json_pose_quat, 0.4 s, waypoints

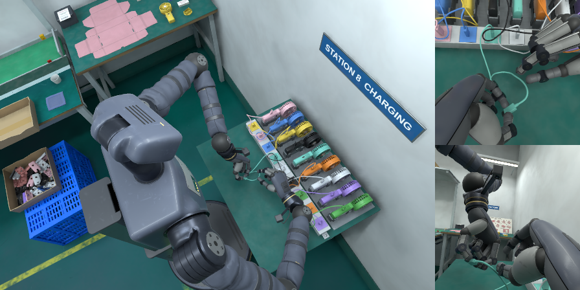R 369 1 131, -39 78 -49, 32 62 72, 8, tips 15 30 125, 15 63 125, 6 43 74, -10 40 66, -22 39 60. L 304 31 100, -33 -62 -72, -78 -25 57, 1, tips 18 -35 106, 18 -58 108, 6 -45 63, -10 -43 56, -22 -42 51. Base. Camera 164 -349 1224, 9 46 -88, 89 -44 -14
{"right": {"position": [0.369, 0.001, 0.131], "rotation": [0.255, -0.060, -0.862, -0.434], "gripper": 0.008, "thumb": [0.015, 0.030, 0.125], "index": [0.015, 0.063, 0.125], "middle": [0.006, 0.043, 0.074], "ring": [-0.010, 0.040, 0.066], "little": [-0.022, 0.039, 0.060]}, "left": {"position": [0.304, 0.031, 0.100], "rotation": [0.376, 0.792, -0.481, 0.022], "gripper": 0.001, "thumb": [0.018, -0.035, 0.106], "index": [0.018, -0.058, 0.108], "middle": [0.006, -0.045, 0.063], "ring": [-0.010, -0.043, 0.056], "little": [-0.022, -0.042, 0.051]}, "base": [0.000, 0.000, 0.000]}

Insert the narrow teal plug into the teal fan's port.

{"right": {"position": [0.364, 0.023, 0.126], "rotation": [0.259, -0.062, -0.861, -0.434], "middle": [0.006, 0.043, 0.075], "ring": [-0.010, 0.040, 0.067], "little": [-0.021, 0.039, 0.059]}, "left": {"gripper": 0.000, "thumb": [0.019, -0.050, 0.098], "index": [0.022, -0.045, 0.100], "little": [-0.021, -0.041, 0.051]}}
